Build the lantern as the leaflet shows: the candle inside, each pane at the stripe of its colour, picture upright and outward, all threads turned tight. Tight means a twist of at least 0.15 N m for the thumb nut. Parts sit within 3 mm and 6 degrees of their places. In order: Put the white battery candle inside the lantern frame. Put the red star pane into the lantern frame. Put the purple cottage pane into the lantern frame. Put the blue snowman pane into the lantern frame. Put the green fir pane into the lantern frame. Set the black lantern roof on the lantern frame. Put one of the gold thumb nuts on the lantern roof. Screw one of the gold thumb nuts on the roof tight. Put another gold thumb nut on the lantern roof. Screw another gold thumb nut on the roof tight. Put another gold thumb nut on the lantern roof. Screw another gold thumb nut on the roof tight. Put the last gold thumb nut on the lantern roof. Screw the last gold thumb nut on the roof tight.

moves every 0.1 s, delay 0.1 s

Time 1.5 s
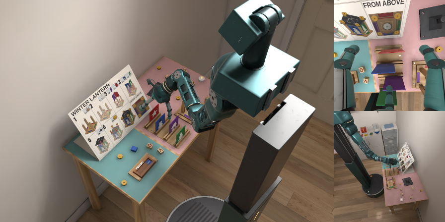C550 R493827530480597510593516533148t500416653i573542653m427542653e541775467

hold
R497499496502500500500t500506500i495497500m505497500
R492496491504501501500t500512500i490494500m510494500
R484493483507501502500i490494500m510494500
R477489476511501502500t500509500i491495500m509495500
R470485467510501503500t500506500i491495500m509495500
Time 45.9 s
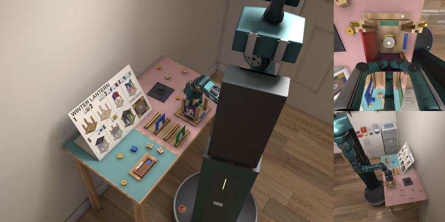C550 R537836540498600499541500409015t500484652i512507651m486508651e595781481

Rt500498500i503502500
Rt500501500m500500501
Rm501500500
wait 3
R500496500
R499488500
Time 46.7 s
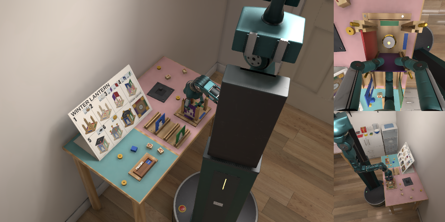C550 R537836540498600499541500409030t500477653i520512652m480512652e595781481

R499478500
R500469500
R494470496503502503500
R483478490508506509500
R471491482510510514500
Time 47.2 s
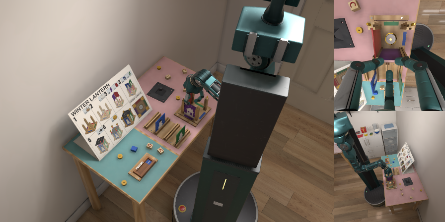C550 R535824539494600502539504408030t500477653i520512652m480512652e595782481

R460500477509514518500
R452506475504516516500
R448507475497518510500
R448506477491519501500
R450505478487519491500
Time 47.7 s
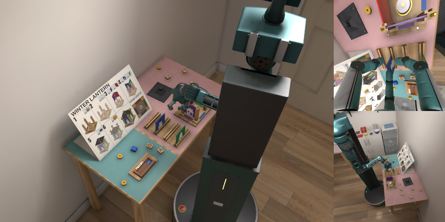C550 R513825528475596514510517402030t500477653i521512652m480512652e594782485

R456505481487517484500
R466507485489513482500
R479510490492508486500
R492513495
R500512499499501499500
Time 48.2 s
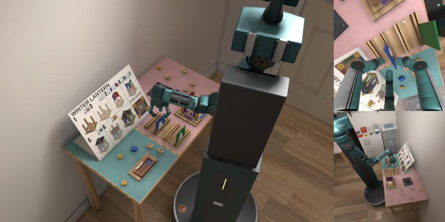C550 R495829520500600500488500401030t500477653i521512652m480512652e560777491

hold
hold
R499500500500500500500
hold
hold
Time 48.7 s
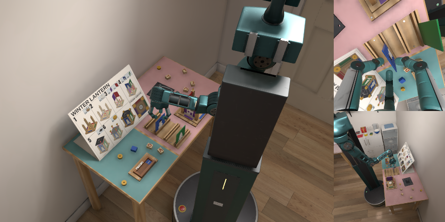C550 R496831520500600500488500401030t500477653i521512652m480512652e559776491

hold
hold
R500507500
R499515500500499500500
R499518500
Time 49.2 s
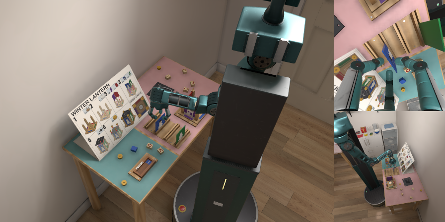C550 R496833520500600500488500401030t500477653i521512652m480512652e558776492

R499516500
R500510500
hold
hold
hold
Rt500503500i498499500m502499500
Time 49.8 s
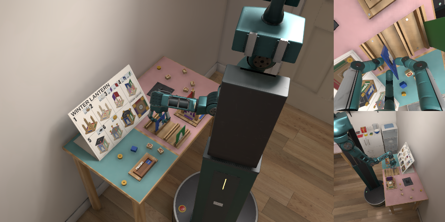C550 R495839520500600500489500401030t500477653i521512652m480512652e558776492

Rt500505500i496498500m504498500
Rt500505500
Rt500505500i496498500m504497500
Rt500505500i496498500m504497500
Rt500505500i496498500m504497500
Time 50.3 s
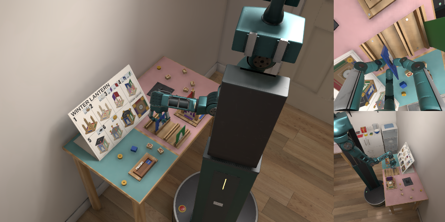C550 R495839520500600500489500401020t500483653i517510652m484509653e558776492

Rt500505500i496498500m505497500
Rt500505500i496498500m505497500
Rt500505500i496498500m505497500
Rt500505500i496498500m505497500
Rt500506500i496498500m505497500
